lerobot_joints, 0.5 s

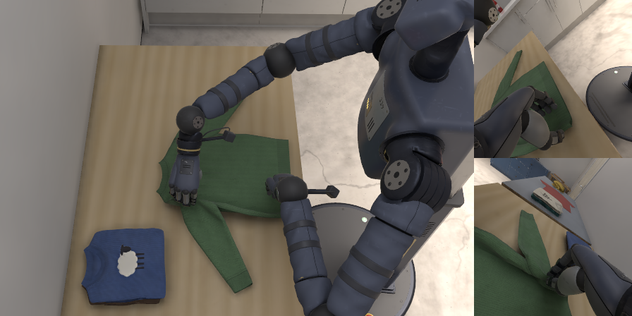R joints 51 8 -62 67 80 -59 -48, 531 101 48, -3 13 -99, 2 99 13, 0, tips 13 40 125, 17 52 126, 4 51 126, -13 47 121, -27 49 109. L joints 33 49 -71 134 50 -65 -8, 283 85 44, -2 13 -99, -11 99 13, 41, tips 14 -18 124, 22 -75 126, 4 -74 126, -13 -75 122, -27 -75 109. Torso joints 731. Base. Camera 407 781 1327, 1 -54 -84, -100 -9 4
{"right_j1.pos": 51.5, "right_j2.pos": 7.9, "right_j3.pos": -62.3, "right_j4.pos": 67.0, "right_j5.pos": 80.0, "right_j6.pos": -59.4, "right_j7.pos": -48.1, "right_grip.pos": 0, "right_thumb_x.pos": 13.0, "right_thumb_y.pos": 39.5, "right_thumb_z.pos": 124.7, "right_index_x.pos": 17.2, "right_index_y.pos": 52.1, "right_index_z.pos": 125.8, "right_middle_x.pos": 4.3, "right_middle_y.pos": 50.7, "right_middle_z.pos": 125.5, "right_ring_x.pos": -12.6, "right_ring_y.pos": 46.7, "right_ring_z.pos": 121.4, "right_little_x.pos": -27.3, "right_little_y.pos": 49.1, "right_little_z.pos": 109.4, "left_j1.pos": 32.8, "left_j2.pos": 49.0, "left_j3.pos": -70.5, "left_j4.pos": 133.5, "left_j5.pos": 50.4, "left_j6.pos": -65.2, "left_j7.pos": -8.0, "left_grip.pos": 43, "left_thumb_x.pos": 14.2, "left_thumb_y.pos": -18.5, "left_thumb_z.pos": 124.3, "left_index_x.pos": 21.9, "left_index_y.pos": -75.0, "left_index_z.pos": 126.2, "left_middle_x.pos": 3.9, "left_middle_y.pos": -74.4, "left_middle_z.pos": 125.6, "left_ring_x.pos": -12.5, "left_ring_y.pos": -74.5, "left_ring_z.pos": 122.1, "left_little_x.pos": -27.5, "left_little_y.pos": -75.3, "left_little_z.pos": 109.3, "t1.pos": 730.7, "forward.pos": 0.0, "left.pos": 0.0, "turn_left.pos": 0.0}

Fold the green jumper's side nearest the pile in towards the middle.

{"right_j1.pos": 51.5, "right_j2.pos": 7.9, "right_j3.pos": -62.3, "right_j4.pos": 67.0, "right_j5.pos": 80.0, "right_j6.pos": -59.4, "right_j7.pos": -48.1, "right_grip.pos": 0, "right_thumb_x.pos": 18.0, "right_thumb_y.pos": 67.1, "right_thumb_z.pos": 112.3, "right_index_x.pos": 19.7, "right_index_y.pos": 34.7, "right_index_z.pos": 119.1, "right_middle_x.pos": 4.3, "right_middle_y.pos": 43.0, "right_middle_z.pos": 121.5, "right_ring_x.pos": -12.5, "right_ring_y.pos": 47.0, "right_ring_z.pos": 121.1, "right_little_x.pos": -28.0, "right_little_y.pos": 49.4, "right_little_z.pos": 109.3, "left_j1.pos": 29.3, "left_j2.pos": 57.2, "left_j3.pos": -68.6, "left_j4.pos": 133.1, "left_j5.pos": 56.6, "left_j6.pos": -51.1, "left_j7.pos": -16.6, "left_grip.pos": 42, "left_thumb_x.pos": 15.1, "left_thumb_y.pos": -18.9, "left_thumb_z.pos": 124.2, "left_index_x.pos": 20.8, "left_index_y.pos": -74.3, "left_index_z.pos": 125.2, "left_middle_x.pos": 3.9, "left_middle_y.pos": -74.9, "left_middle_z.pos": 125.7, "left_ring_x.pos": -12.5, "left_ring_y.pos": -74.7, "left_ring_z.pos": 122.1, "left_little_x.pos": -27.3, "left_little_y.pos": -76.5, "left_little_z.pos": 108.9, "t1.pos": 730.7, "forward.pos": 0.0, "left.pos": 0.0, "turn_left.pos": 0.0}
